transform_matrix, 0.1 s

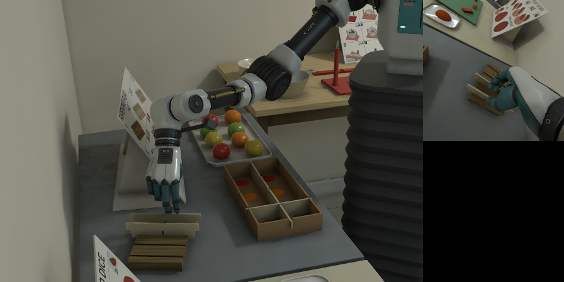R 587 -448 81, 0 0 -100, 94 34 0, 18, tips 15 30 125, 24 63 126, 6 63 125, -10 40 66, -21 39 60. Base. Camera 1536 134 749, -81 -41 -42, -43 90 -5
matrix: -0.342 0.940 0.001 0.587 0.940 0.342 0.002 -0.448 0.002 0.002 -1.000 0.081; gripper: 0.018; thumb: 0.015 0.030 0.125; index: 0.024 0.063 0.126; middle: 0.006 0.063 0.125; ring: -0.010 0.040 0.066; little: -0.021 0.039 0.060
base: 0.000 0.000 0.000

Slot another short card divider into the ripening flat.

matrix: -0.342 0.940 0.001 0.588 0.940 0.342 0.003 -0.448 0.002 0.002 -1.000 0.065; middle: 0.006 0.064 0.125; little: -0.022 0.039 0.059
